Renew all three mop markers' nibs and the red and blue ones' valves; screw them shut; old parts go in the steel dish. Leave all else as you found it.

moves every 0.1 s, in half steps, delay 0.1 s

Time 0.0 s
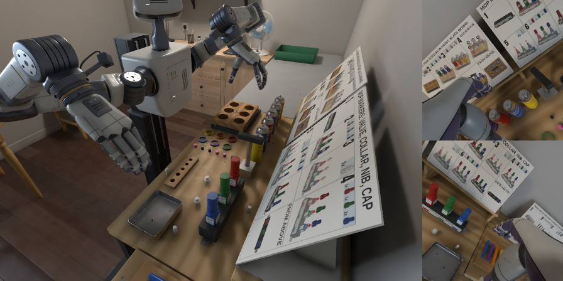C537 R450572339500600500589500454096t515488623i521606624m504606625r487607622l472604602e362561381 L529571438500600500411500546096t515512623i521394624m504394625r487393622l472396602e543529524

hold
R500496500 L500496500
R500486500e500486500 L500486500e500486500
R500472500e500470500 L500472500e500470500
R500456500e500456500 L500456500e500456500
R498446501e503454498 L498446501e498452501
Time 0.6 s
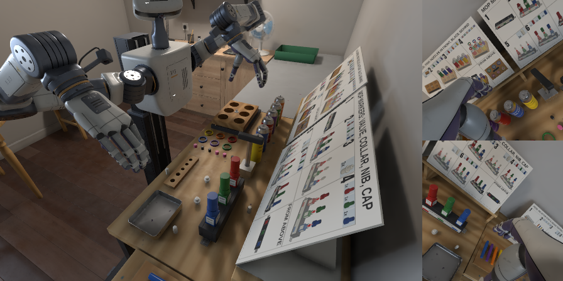C537 R450569339500600500589500454096t515488623i521606624m504606625r487607622l472604602e362559381 L529568438500600500411500546096t515512623i521394624m504394625r487393622l472396602e543527524

R500444500e505454497 L500444500e497452500
R500450500e503456498 L500450500e500454500
R502452499e502454499 L500452500e500454500
R500456500e498454501 L500456500e500454500
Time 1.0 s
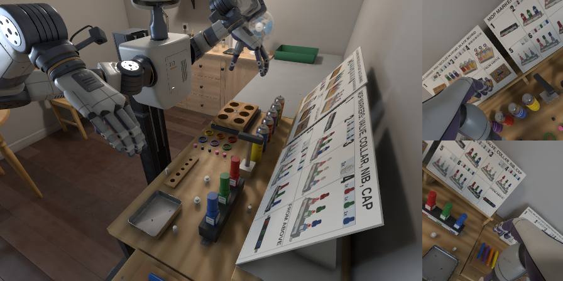C537 R449559339500600500589500454096t515488623i521606624m504606625r487607622l472604602e363550380 L529558438500600500411500546096t515512623i521394624m504394625r487393622l472396602e543517524

R500458500e498454501 L500458500e500456500
R498458501e498456501 L500458500e500456500
R500456500e500456500 L500456500e500456500
R500456500e500456500 L500456500e500456500
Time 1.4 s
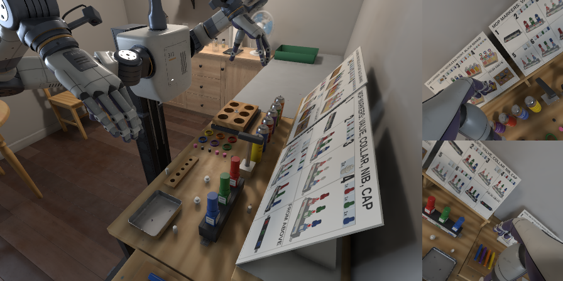C537 R449550339500600500589500454096t515488623i521606624m504606625r487607622l472604602e363541380 L529549438500600500411500546096t515512623i521394624m504394625r487393622l472396602e543509524

R500456500e502456499 L500456500e500456500
R500456500e500456500 L500456500e500456500
R500458500e498456501 L500460500e502458499
R500468500e495454506 L500470500e504460499
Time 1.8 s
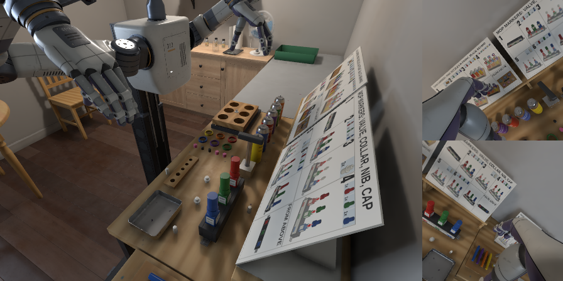C537 R449542339500600500589500454096t515488623i521606624m504606625r487607622l472604602e363532380 L529540438500600500411500546096t515512623i521394624m504394625r487393622l472396602e543500524

L500484500
R500496500
hold
hold
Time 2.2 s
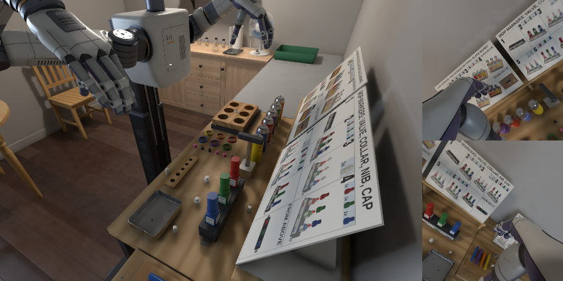C537 R449538339500600500589500454096t515488623i521606624m504606625r487607622l472604602e362526381 L529537438500600500411500546096t515512623i521394624m504394625r487393622l472396602e544495524

hold
L500498500
B500497500
B500487500
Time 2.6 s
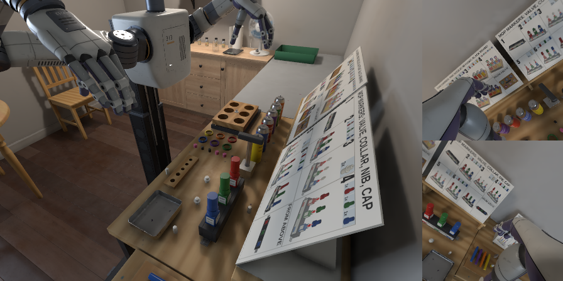C537 R449538339500600500589500454096t515488623i521606624m504606625r487607622l472604602e362527381 L529537438500600500411500546096t515512623i521394624m504394625r487393622l472396602e543495524

B500472500
B500457500
B500447500
B500445500
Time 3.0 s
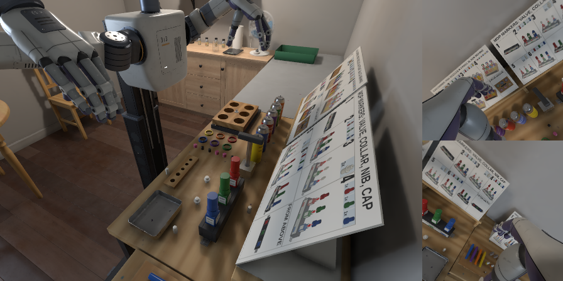C537 R444537329500600499589500454096t515488623i521606624m504606625r487607622l472604602e358527372 L524536428500600499411500546096t515512623i521394624m504394625r487393622l472396602e539495516

B500451500
B500464500
B500482500
hold
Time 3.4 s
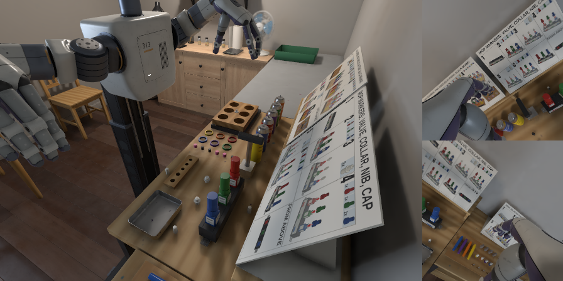C537 R434538310500600501589500454096t515488623i521606624m504606625r487607622l472604602e348527354 L513537408500600500411500546096t515512623i521394624m504394625r487393622l472396602e530495497

hold
hold
hold
hold
